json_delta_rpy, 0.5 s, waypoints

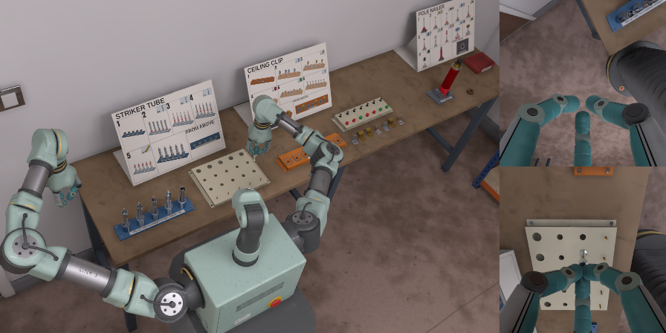R 535 -402 150, 0 0 -100, -87 49 -1, 1, tips 0 -8 146, 7 4 146, -8 5 146. L 471 330 389, 0 0 -100, 0 -100 0, 9, tips 0 13 147, 11 -6 146, -11 -6 147. Base. Camera -476 455 1687, 48 -40 -78, -52 -85 11

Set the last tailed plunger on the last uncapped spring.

{"right": {"position": {"x": -7.7, "y": 184.8, "z": 47.4}, "rotation": {"roll": 0.0, "pitch": 0.2, "yaw": 0.1}, "thumb": {"thumb_x": 0.0, "thumb_y": 3.8, "thumb_z": -2.0}, "index": {"index_x": -5.6, "index_y": -2.7, "index_z": -3.2}, "middle": {"middle_x": 5.2, "middle_y": -3.1, "middle_z": -2.9}}, "left": {"position": {"x": 0.4, "y": 0.6, "z": -0.3}, "rotation": {"roll": -0.1, "pitch": 0.0, "yaw": 0.0}, "thumb": {"thumb_x": 0.0, "thumb_y": 0.0, "thumb_z": -0.3}, "index": {"index_x": 0.2, "index_y": -0.2, "index_z": 0.1}, "middle": {"middle_x": -0.3, "middle_y": -0.2, "middle_z": 0.1}}}
